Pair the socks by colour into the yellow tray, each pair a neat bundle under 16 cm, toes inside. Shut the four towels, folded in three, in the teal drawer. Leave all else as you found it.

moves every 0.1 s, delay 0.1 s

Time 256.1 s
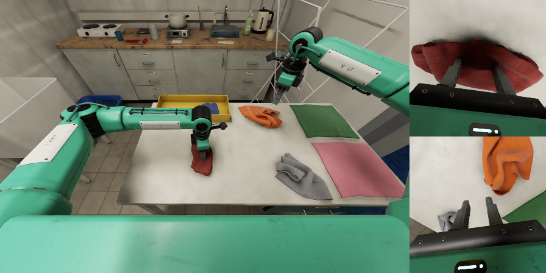C552 R578595371500600499558500582030e636552300 L495640335500600500513500401060e404580326 E500552

L499502499
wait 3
L499502499501500500490
L499502499501500500490
L499503498500499500490
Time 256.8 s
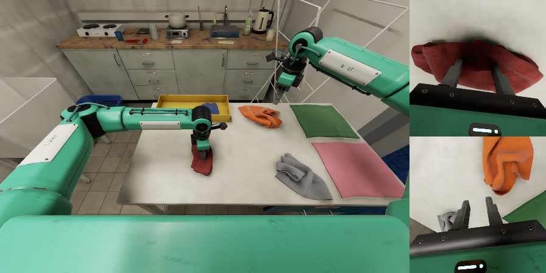C552 R578595371500600499558500582030e636552300 L496640335500600500513500401050e404580327 E500552

L499503499500499500490
L499502500500500500490
L498503500501500500490
L498503499501500500490
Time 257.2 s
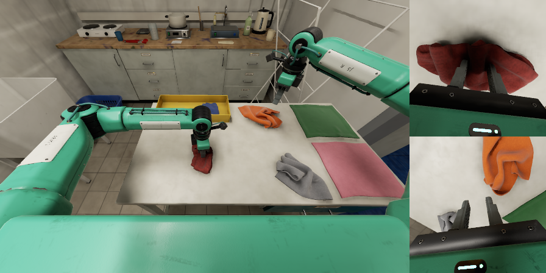C552 R578595371500600499558500582030e636552300 L496641335500600500514500401032e404580326 E500552

L498503499500500500490
L499503499500500500490
L499503499500500500490
L499503499500500500490
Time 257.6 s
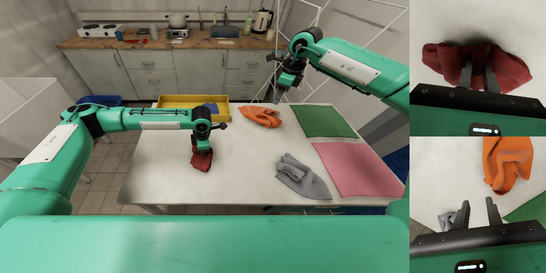C552 R578595371500600499558500582030e636552300 L496640335500600500513500401017e404580327 E500552

L498503499501500501492
L498503499501500501493
L499503499500500500494
L499503499500500500494
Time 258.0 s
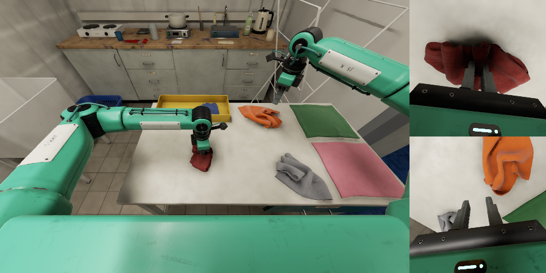C552 R578595371500600499558500582030e636552300 L496640335500600500514500401011e404580327 E500552

L499503499500500500495
L499503499500500500495
L499503499500500500495
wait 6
L498496499
L498489500
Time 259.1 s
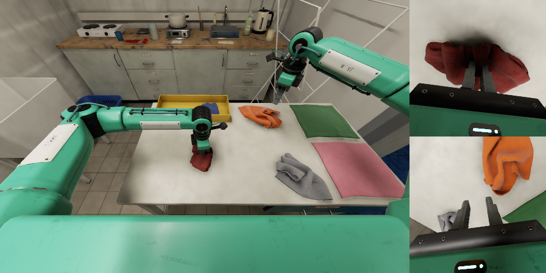C552 R578595371500600499558500582030e636552300 L495639335500600500514500401010e404579327 E500552

L498480500
L497471501
L496468502500499500500
L496469504500497500500
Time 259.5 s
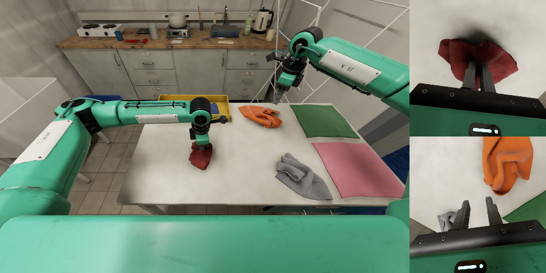C552 R578595370500600499558500582030e636552300 L495628336500600500514500401010e403574327 E500552

L495471507500493500500
L494472509500489500500
L493472511500487500500
L493472511500486500500
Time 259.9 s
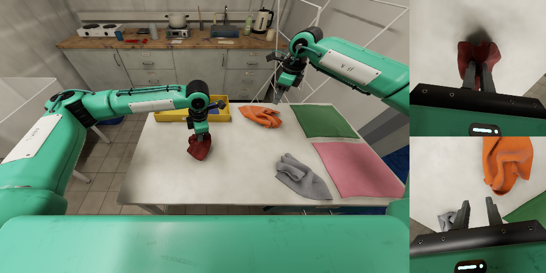C552 R578595370500600499558500582030e636552300 L492616340500600500529500404010e402568328 E500552

L493472511500486500500e499483501
L493474512500486500500
L493478514500486500500
L493484515500485500500
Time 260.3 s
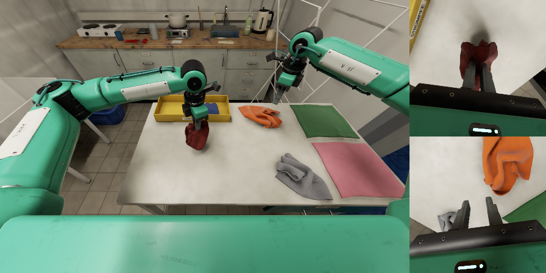C552 R578595370500600499558500582030e636552300 L490605347500600500549500413010e400561328 E500552

L492489516500484500500
L491493518500484500500
L491495519500484500500
L491495519501483500500
